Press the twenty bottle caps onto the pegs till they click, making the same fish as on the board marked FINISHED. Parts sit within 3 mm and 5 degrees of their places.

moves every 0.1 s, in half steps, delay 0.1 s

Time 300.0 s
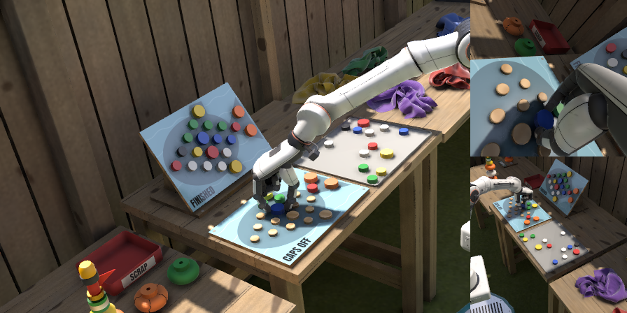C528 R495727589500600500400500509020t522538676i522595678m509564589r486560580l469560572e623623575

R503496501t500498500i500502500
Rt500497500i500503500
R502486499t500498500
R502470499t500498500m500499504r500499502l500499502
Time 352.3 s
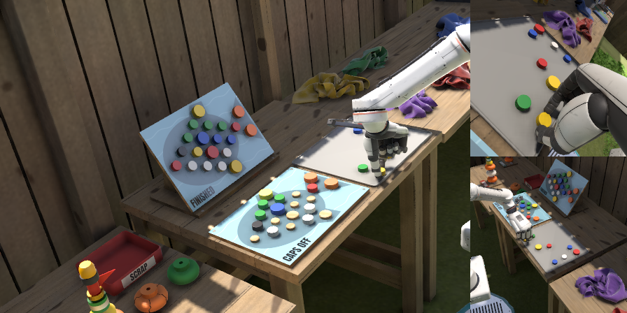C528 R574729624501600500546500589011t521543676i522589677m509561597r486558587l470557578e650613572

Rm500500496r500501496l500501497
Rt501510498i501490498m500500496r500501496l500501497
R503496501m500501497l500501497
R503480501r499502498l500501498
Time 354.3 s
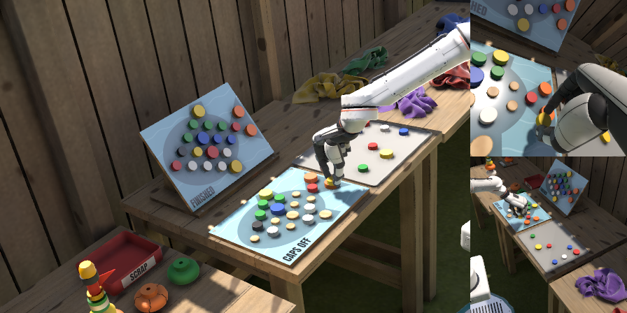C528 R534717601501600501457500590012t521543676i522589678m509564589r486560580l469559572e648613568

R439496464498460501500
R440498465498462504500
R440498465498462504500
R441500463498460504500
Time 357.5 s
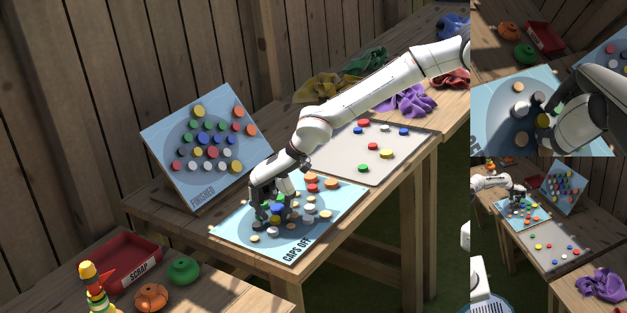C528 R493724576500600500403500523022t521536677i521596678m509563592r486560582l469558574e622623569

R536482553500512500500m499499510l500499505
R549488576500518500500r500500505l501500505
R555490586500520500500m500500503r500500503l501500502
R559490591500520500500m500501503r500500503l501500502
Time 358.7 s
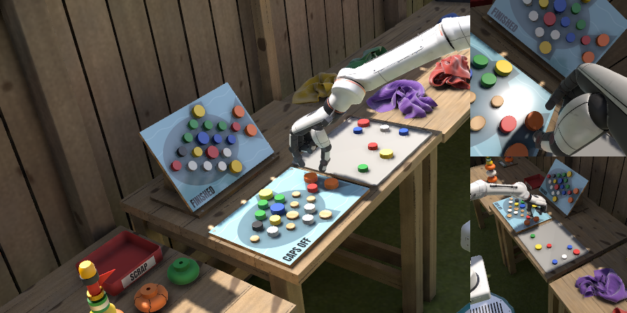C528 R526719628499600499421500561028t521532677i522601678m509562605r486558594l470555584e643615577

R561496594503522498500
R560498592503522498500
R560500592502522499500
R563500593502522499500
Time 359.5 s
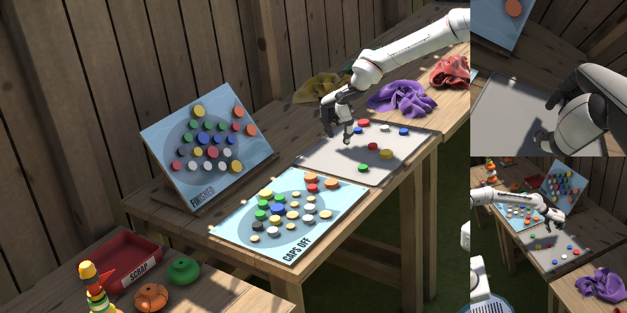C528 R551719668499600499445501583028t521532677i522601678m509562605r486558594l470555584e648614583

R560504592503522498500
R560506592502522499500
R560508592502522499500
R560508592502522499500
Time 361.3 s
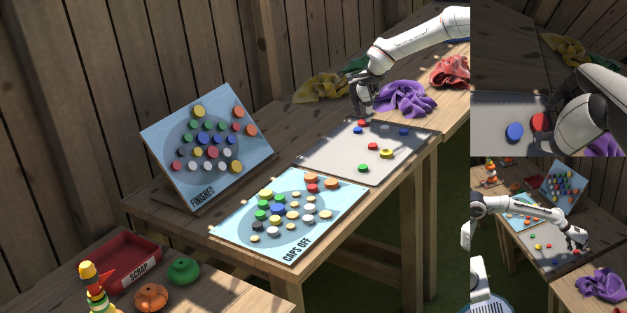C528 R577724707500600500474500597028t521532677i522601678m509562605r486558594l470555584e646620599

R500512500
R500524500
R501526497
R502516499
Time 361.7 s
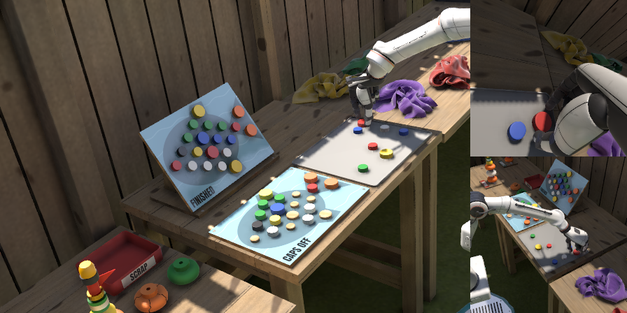C528 R576728707500600500474500597028t521532677i522601678m509562605r486558594l470555584e645621600

R502508499
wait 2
R502500499t500505500i500496500
R502498499
hold
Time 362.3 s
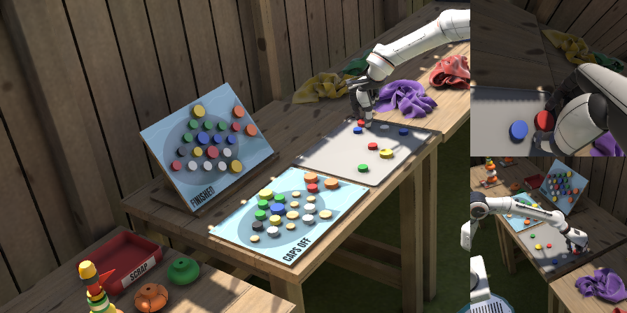C528 R576729707500600500474500597025t521534677i522599678m509562605r486558594l470555584e644621601

Rt500505500i500496500
Ri500496500
Rt500502500i500499500
Rt500507499i500494499m500500498r500500498l500500498
R502496499t501511497i501490497m500500495r500500496l501500496
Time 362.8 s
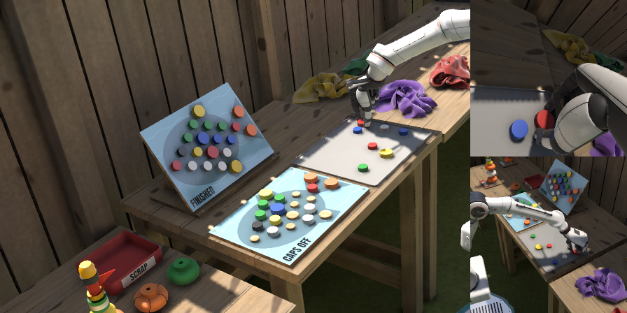C528 R576729707500600500474500597021t522537677i522596678m509562605r486558594l470555584e644621601

R503480498t501513497i501488497r500500496
R500464493t501513497i501488497m500500495r500500496l501501496
R485462471t501511498i501490498m500500496r500500496l501501496
R470474445t500507499i500494499m500500496r500500496
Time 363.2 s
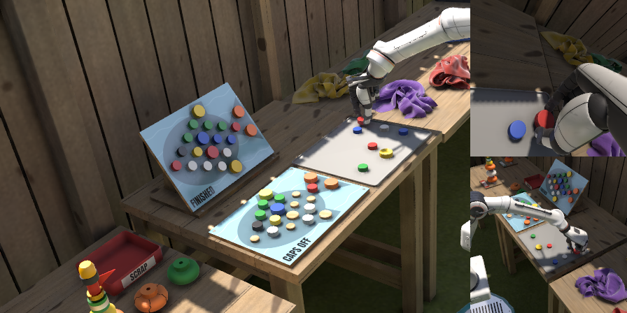C528 R576724706500600500474500597018t522539676i522595677m509562599r486557589l470556580e646619598

R456480421t500505499i500495499m500500496r500501496l500501497
R451482410t500506499i501494499m500500496r500501496l500501497
R448486405t500507498i501492498m500500496r500501496l500501497
R446488402500502500500t500508498m500500496r499501496l500501497
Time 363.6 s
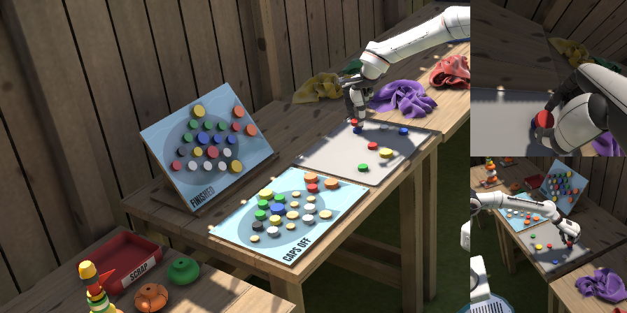C528 R566720690500600501474499597018t522539677i522596678m509562594r486558584l470557575e646616589

R446490402t500509498i501490498m500501497
R448490402t500511498i501489498m500501497r499502498l500501499
R446492402t501512497m500502498l500501499
R447494403i501488497r500502499
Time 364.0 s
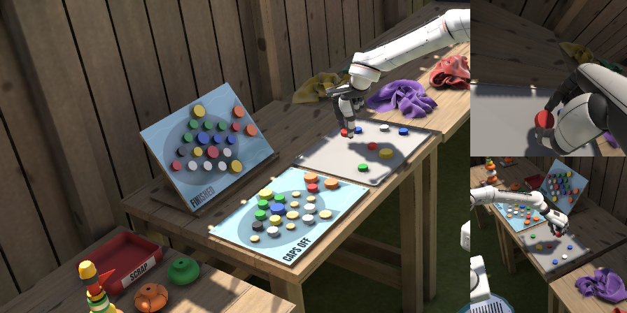C528 R556718671500600502476498597019t521539677i522595678m509563590r486559581l469558573e646615583

R446494402i502489498r500502499
R447494400497502502500t501509498i502491498
R447496400
R447498403497500499500t501508498i501491498
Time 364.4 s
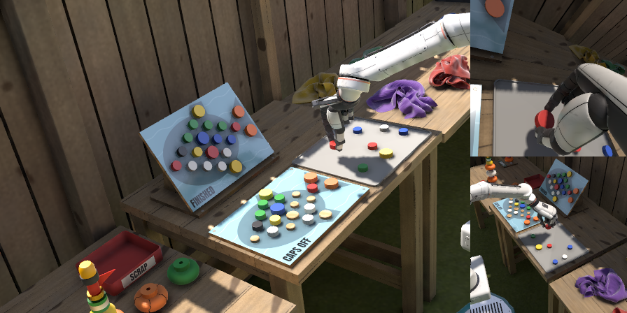C528 R543717648499600501477499597019t521539676i522595678m509564589r486561580l469559572e643615577

R447498403497500499500
R447498403t501509498
R450500404t501510498i501490498
R448500405t500511498i501489498
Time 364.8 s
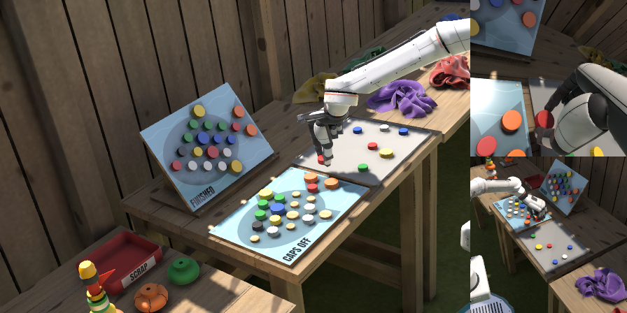C528 R531717627500600501477499597019t521539676i522595678m509564589r486561580l469559572e637616574

R447500403497500499500
R447500403i501490498
R448502402498500501500t501508498i501492498
R448504402498500501500t501506499i501494499
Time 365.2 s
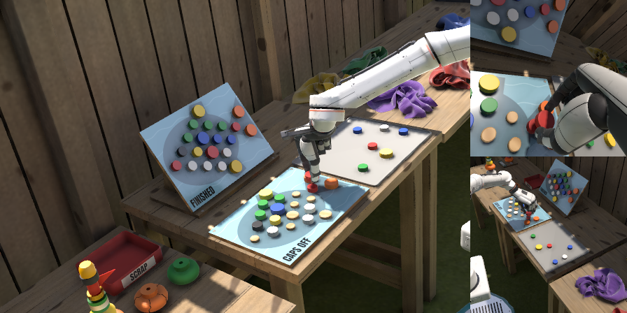C528 R521717609500600501478499597019t521539676i521595678m509564589r486561580l469559572e630619570

R448506405498502501500t501504499i501496499m500499502r500500501l501500501
R449506407t501503499m500499504r500499503l501499503
R458506424i500497499m500498505r500498504l501498504
R471506442t500504499i500496499m500499505r500498504l501498504
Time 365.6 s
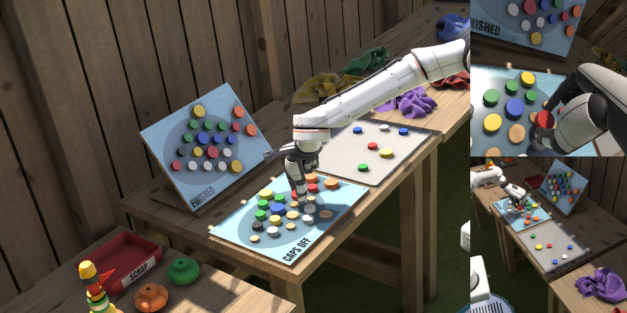C528 R509719588500600501479499598019t521538676i522595678m509563591r486561581l469559573e620625564

R485504471t500508498i500493498m500500502r500499501l501499502
Rt501512497i502488497m500501499r500501498l500501499
Rm500501497r500501497l500501497
Rt500508499i501492499m500501496r500501497
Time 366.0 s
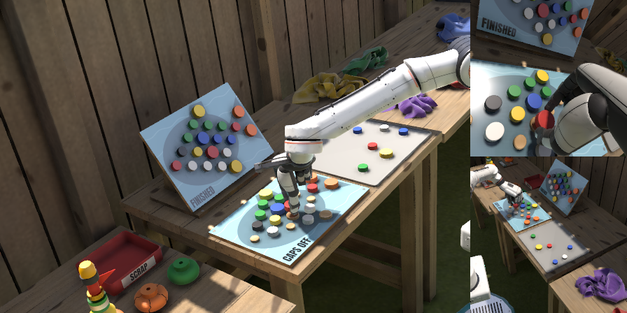C528 R505720580500600501479499598018t521539676i522595678m509563594r486560583l469558576e616628561

R503498501498500501500t500504500i500495499l500501498
Rm500500499l501501500
R501506502m500499501r499500500l501500501
R500522500i501496499m500499502r499500501
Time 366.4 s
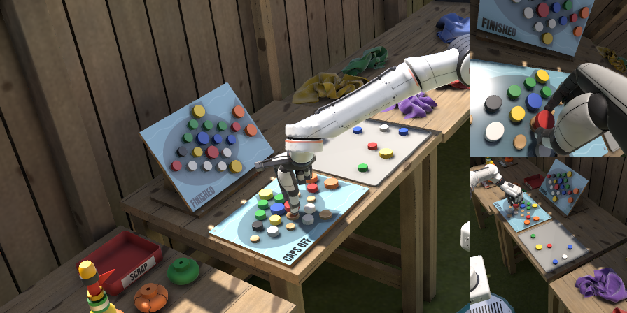C528 R505720580500600500479500598020t521538677i522595678m509564590r486560581l469559573e616628561

R499534498i501497500m500499503r500499502l501499502
R501532497m500500503r500499502
R502520499t501504499m500500503r500499502l501499502
R503508501i500496499r500500502
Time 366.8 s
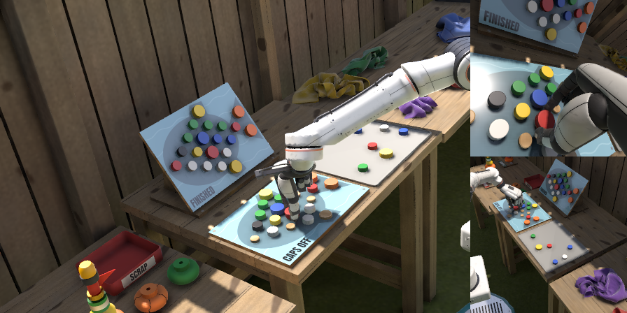C528 R504726580500600500479500598019t521539677i522596678m509562593r486559583l470558575e614629561

Rm500500502l500500502
hold
hold
Rt500501500i500498500
R503498501t500499500i500499500m500500499l500500499
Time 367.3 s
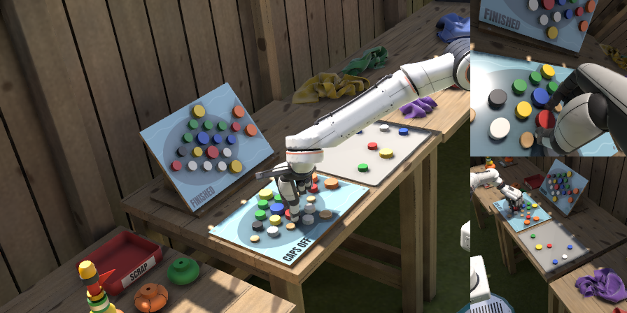C528 R504727580500600500479500598019t521539676i522596678m509562596r486559585l469557578e614629561

Ri500501500
Rt500498500i500502500
Rt500498500i500503500
R502494499t500497500i500503500
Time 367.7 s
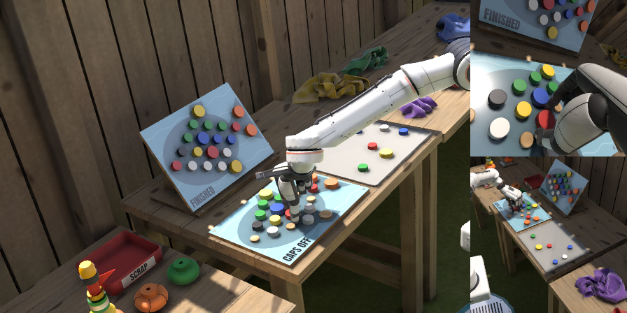C528 R504727580500600500479500598021t521537677i522597678m509562595r486559585l469557577e614629561

R502478499t500496500i500505500
R505464504
R525468522500498500500t500497500i500501500m500500503r500499502l501500502
R547478541500496500500m500499507r500498504l501498504
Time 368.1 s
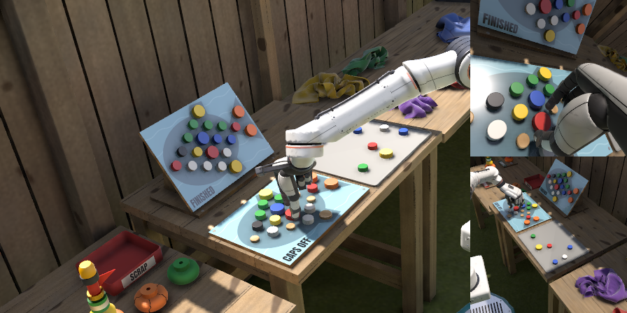C528 R505722581500600500478500598028t521533677i522602678m509562595r486559585l469557577e615628561

R568486558500494500500m499499508r500497505l501498504
R576488567500492500500m499500506r500498504l501498504
R581490571500492500500r500500503l501500502
R581490571500494500500m500501502r500500503l501500503
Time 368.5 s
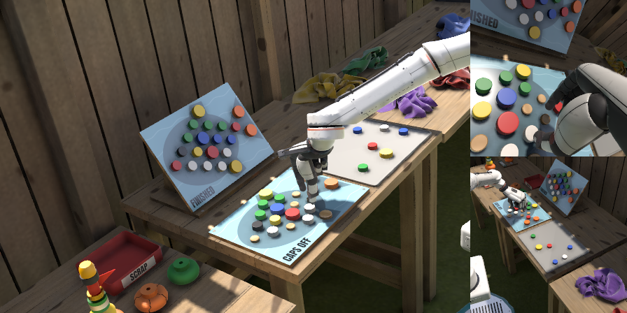C528 R519720593499600500473500596028t521532677i522601678m509561603r486556591l470555582e628620565

R581494571502494499500m500500502
R581496571502494499500r500500502l500500502
R581496571502494499500
R580496572502492499500
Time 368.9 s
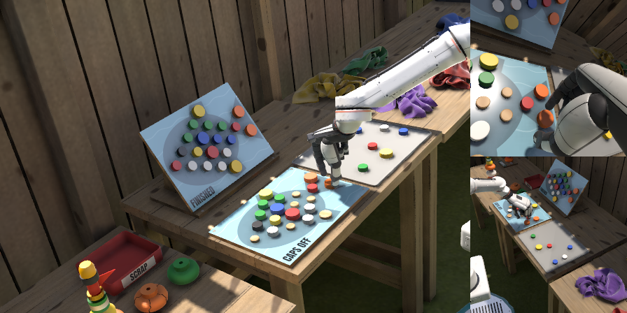C528 R537719608499600500468500595028t521532677i522601678m509561605r486557593l470555584e645614569

R580498572502492499500
R580500569502494499500
R581502571502494499500
R581502571502494499500
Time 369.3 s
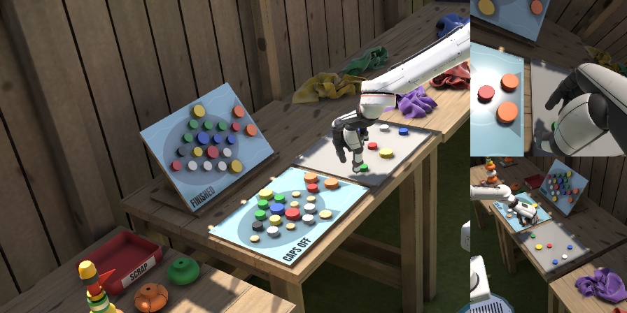C528 R554719624499600500462500593028t521532677i522601678m509561605r486557594l470555585e660611569

R580504569502494499500
R581506571502494499500
R581510571502494499500
R578514568502494499500
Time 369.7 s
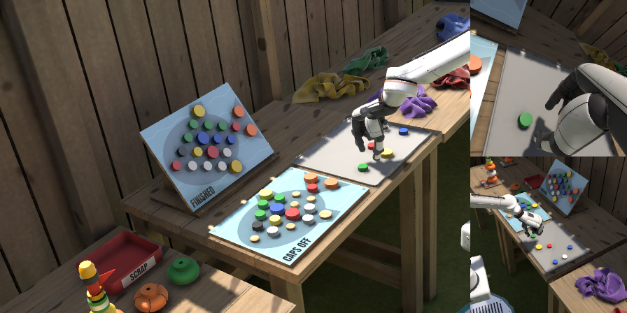C528 R573721640499600499457500590028t521532677i522601678m509561605r486557594l470555585e671611565

R565516557502494499500
R548512542502496499500
R526506521
R509502506
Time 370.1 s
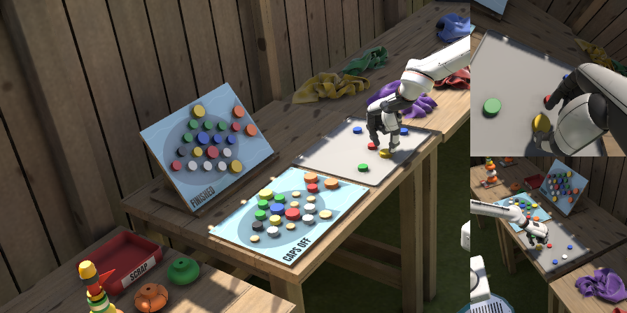C528 R583724650499600499454500589028t521532677i522601678m509561605r486557594l470555585e672611563

hold
hold
R502512499
R502524499
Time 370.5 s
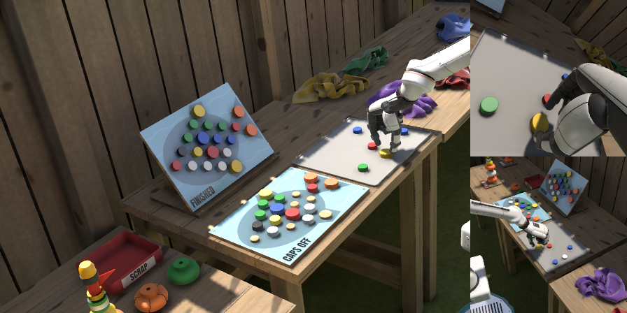C528 R583724650500600500454500589028t521532677i522601678m509561605r486557594l470555585e672611563

R502526499
R500518500
hold
hold
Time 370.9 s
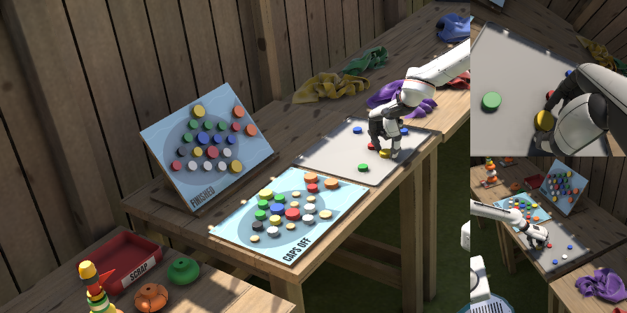C528 R583729650500600500454500589028t521532677i522601678m509561605r486557594l470555585e670611565

Rt501500500i499500500
hold
hold
Rt501502500i500497500
R502498499t501505500i500494500
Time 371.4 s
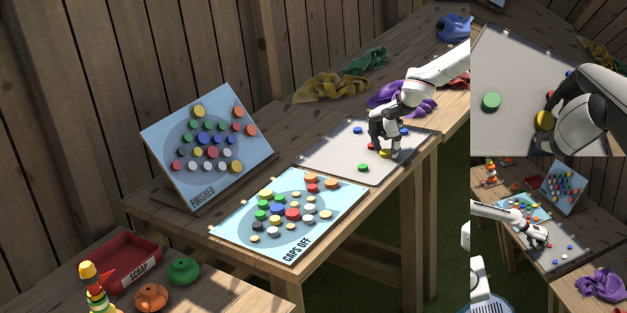C528 R583729650500600500454500589028t521532677i521601678m509561605r486557594l470555585e670611565

hold
Rt500504500i500494500
R501498502t500501500
Rt500505499i501492498m500500498r500501498l500501498
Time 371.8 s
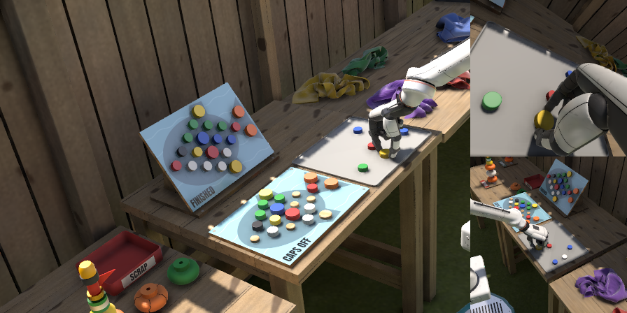C528 R584729649500600500454500589021t522537677i522596679m509561605r486557594l470555585e670611565

Rt500510498i501489497m500500495r500500496l501501496
R500496500t500506499i500494499r500500496
R500480500t500507499i500495499m500500495r500500496l501501496
R499464496500498500500m500500496r500500496l501501496
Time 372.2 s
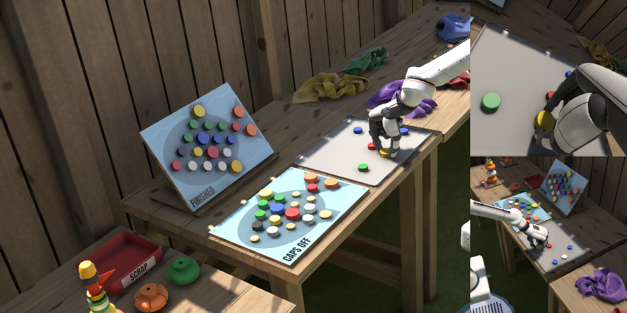C528 R584728650500600500454500589019t521537676i522594678m509562601r486557590l470556581e670611565

R484462477500492500500t501508498i501493498m500500496r500500496
R466470453500484500500t501507499i501494499m500500496r500501496l500501497
R451478434500476500500i500494499m500500496r500501496l500501497
R441480424500472500500t501508499i501493499m500500496r499501496l500501497
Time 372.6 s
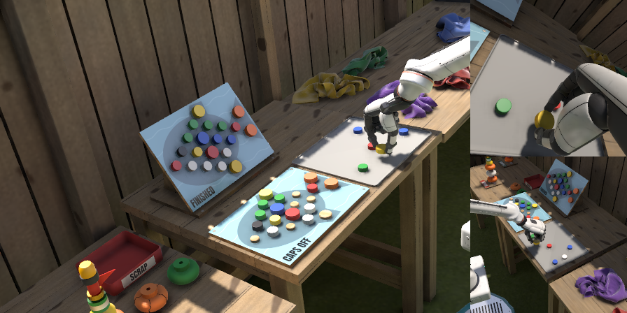C528 R577720641500600501445499583018t522538677i522594678m509562595r486558584l470558576e675611562

R437484417497472499500m500501496r499501497l500501497
R436486416497470499500t501506499i501493499r499502498
R437490414498470501500t500504499i500495499m500501499
R437492414497470502500t500503499i500496499m500500502r500501501l501499502
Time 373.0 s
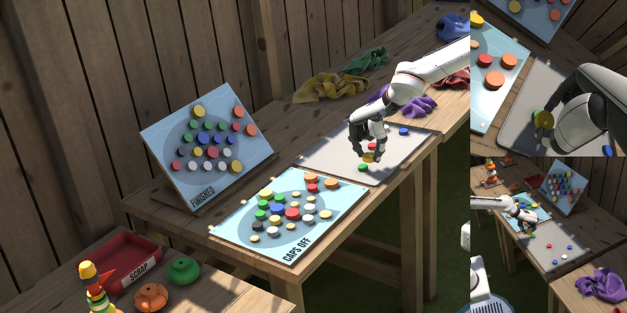C528 R565718626501600501430500572019t522538677i522594678m509563591r486559581l469559573e676611563

R436494413497470502500t500502499i500497499m500500504r500500503l501499503
R436496416497470502500i500498499m500500506r500499505l501498504
R437500417497472502500t500502500m500500506r500499505l501499504
R436500416497472502500t500506499i500495499
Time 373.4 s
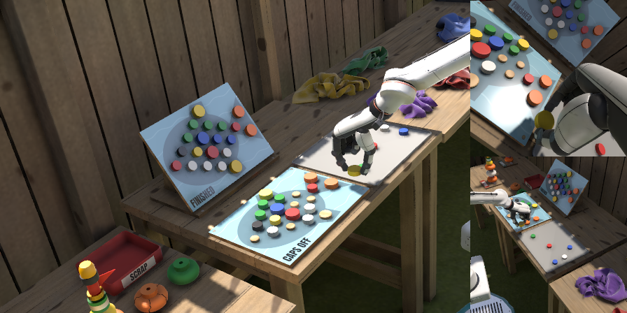C528 R549717605501600501415500553020t522537676i522595678m509562597r486558586l470557578e671611566

R437502414497470502500t501509498i501491498m500500499r500500499l501500500
R437502414497470502500t501512497i501488497m500500496r500501496l500501497
R436506416497470502500
R439508420498472501500t501510498m500500496r500501496l500501497
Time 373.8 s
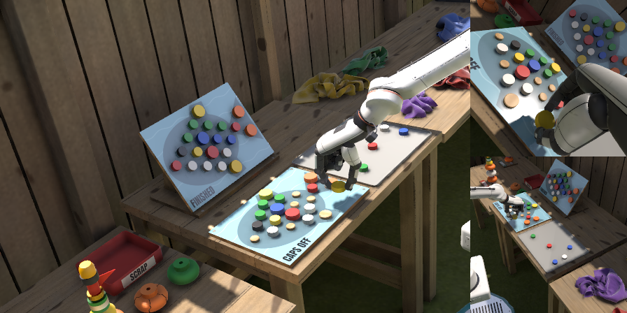C528 R536717587500600501406500533018t522539676i521594678m509562594r486559584l469558576e662611568

R449510431498476501500i502489498m500501496r500501496l500501497
R464510450497482502500
R482506473m500501497r499501498l500501498
Rt500509498i501490498m500501498r499502498
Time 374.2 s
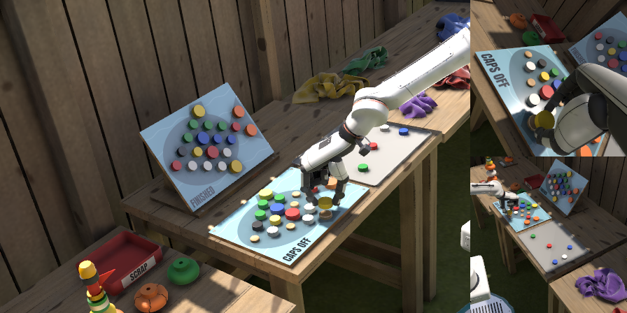C528 R527719576501600501402501521018t522539676i522594678m509563591r486560581l469559573e655612568

Rt500508498i501492498
Rt500506499i500493499
Rt500505499i500494499m500500501r500500501
Rt500505499i500495499m500499502r500499502l501499501
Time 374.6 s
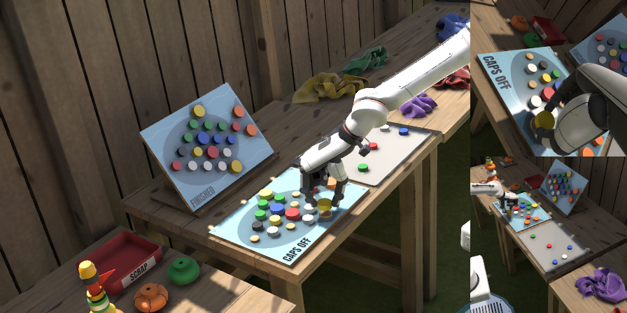C528 R527719576500600500402500521019t522538676i521594678m509564589r485561579l469559572e654612568

Rt500504499i501496499m500499504r500499503l501499503
Rt500503499i501497499m500499505r500499504l501498504
Rt500502500m500499505r500499504l501499504
Rt500504499m500499505r500498504l501499503
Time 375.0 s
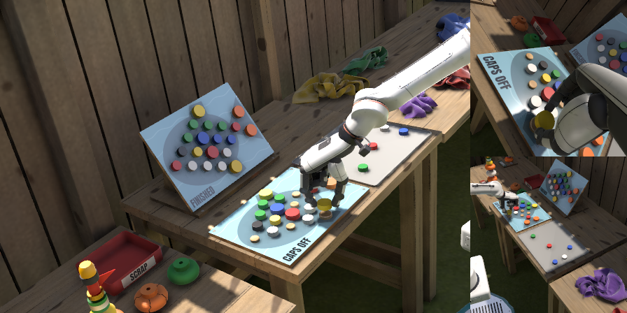C528 R527719576500600500402500521019t521538676i522594678m509563593r486560583l469558576e654612568

Rt501507499i501493499m500500502r500499502
Rt501511498i501490498m500501498r500500498l501501498
R503508501t501511498i501489498m500500496r500501496l501501497
R502526499m500500496
